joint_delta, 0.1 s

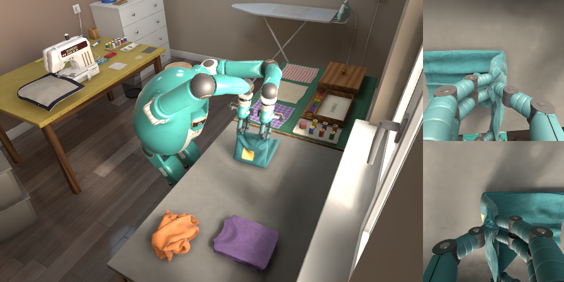R joints 152 40 -108 109 -57 68 173, 393 -2 161, 0 -11 -99, -2 99 -11, 0, tips 0 -8 143, 12 9 145, -12 8 145. L joints 116 44 -69 93 -82 91 -15, 503 5 162, 0 -11 -99, 0 -99 11, 1, tips 0 8 143, 12 -10 146, -12 -10 146. Torso joints 391. Base. Camera 899 -1092 1066, -42 66 -62, 86 50 -5

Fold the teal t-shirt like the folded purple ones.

Rt500515493i500486494m500487494 L500500500500500500500499t500484492i500515494m500515494 B500509500
